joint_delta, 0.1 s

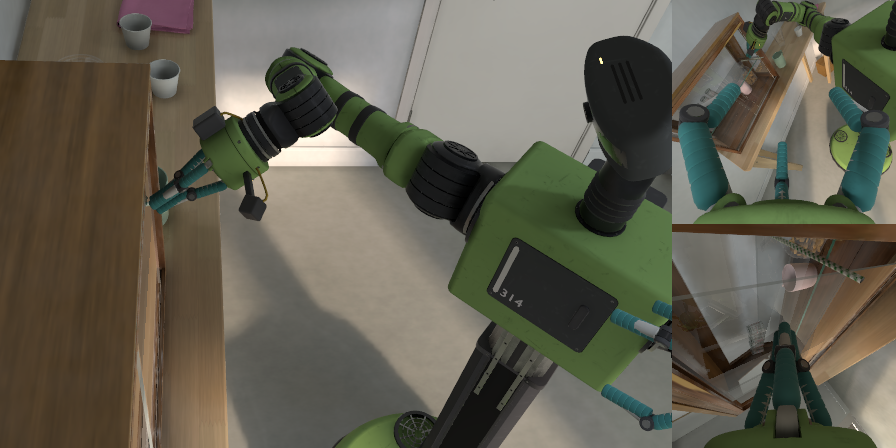R joints 116 101 -76 138 -116 93 -66, 396 -461 1368, 74 -42 -53, -66 -26 -71, 2. L joints 82 36 -12 109 -49 90 -2, 302 91 1525, -16 -92 -35, -99 17 2, 102. Torso joints 891. Camera 813 34 2085, -58 -32 -75, -60 79 13

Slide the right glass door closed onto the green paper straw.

R492507501493492490493498 L501497495499496498500500
